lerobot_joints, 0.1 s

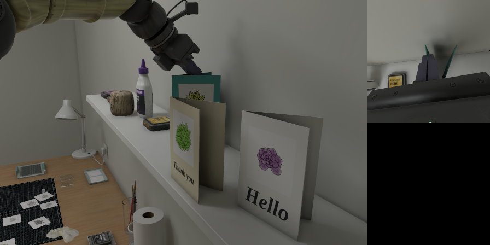R joints -72 34 -45 62 -2 54 37, 562 419 1498, 70 5 -71, 8 -100 0, 1. Torso joints 897. Camera 217 -221 1604, 41 87 -27, 90 -43 0
{"j1.pos": -72.4, "j2.pos": 34.3, "j3.pos": -44.7, "j4.pos": 62.0, "j5.pos": -1.9, "j6.pos": 54.3, "j7.pos": 37.5, "grip.pos": 1, "t1.pos": 897.3}

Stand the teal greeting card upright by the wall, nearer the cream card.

{"j1.pos": -73.8, "j2.pos": 36.4, "j3.pos": -48.9, "j4.pos": 60.3, "j5.pos": -3.4, "j6.pos": 59.6, "j7.pos": 45.5, "grip.pos": 4, "t1.pos": 897.3}
